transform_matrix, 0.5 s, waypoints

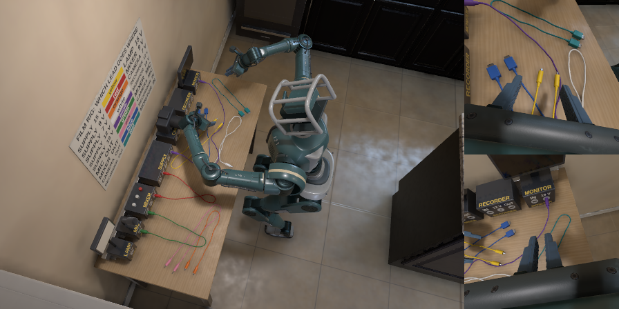R 442 -331 981, 61 0 -79, -1 -100 0, 12. L 487 -101 860, -29 -65 -71, -91 41 -1, 64. Base. Camera 138 848 2429, 10 -44 -89, -97 -25 2
right matrix: 0.793 -0.008 0.609 0.442 -0.009 -1.000 -0.003 -0.331 0.609 -0.003 -0.793 0.981; gripper: 0.012
left matrix: -0.295 -0.911 -0.288 0.487 -0.642 0.412 -0.646 -0.101 0.707 -0.006 -0.707 0.860; gripper: 0.064
base: 0.000 0.000 0.000

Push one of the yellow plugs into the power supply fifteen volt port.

right matrix: 0.793 -0.008 0.610 0.442 -0.009 -1.000 -0.002 -0.331 0.610 -0.004 -0.793 0.981
left matrix: -0.300 -0.908 -0.294 0.470 -0.640 0.420 -0.644 -0.138 0.707 -0.005 -0.707 0.793; gripper: 0.027
